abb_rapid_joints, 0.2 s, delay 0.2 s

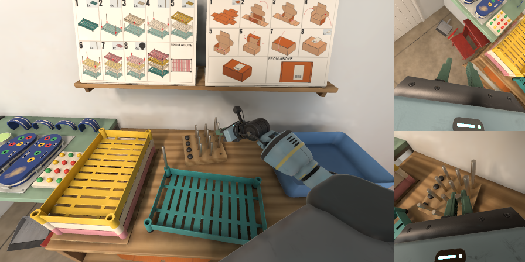R joints 42 43 -15 89 -131 46 -4, 634 -400 133, 79 19 -58, 23 -97 0, 11. L joints 59 126 -47 134 -91 36 33, 368 494 334, 61 4 -79, 8 -100 0, 35. Torso joints 456. Base. Head -27 40. Camera 159 -39 631, 68 -35 -64, -45 -89 0
T_ROB_R: MoveAbsJ [41.7,42.6,-14.7,89.0,-131.0,46.0,-4.2], vmax, fine, tool0;
T_ROB_R: g_MoveTo 10.8;
T_ROB_L: MoveAbsJ [58.5,126.0,-46.6,133.5,-91.1,35.7,32.8], vmax, fine, tool0;
T_ROB_L: g_MoveTo 35.1;
Set_torso [455.9];
Set_base [0.0,0.0,0.0];
Set_head [-27.0,40.1];

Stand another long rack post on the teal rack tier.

T_ROB_R: MoveAbsJ [42.9,44.1,-13.7,92.2,-130.5,49.4,-1.9], vmax, fine, tool0;
T_ROB_R: g_MoveTo 0.5;
Set_base [0.0,0.1,0.0];
Set_head [-26.9,40.2];
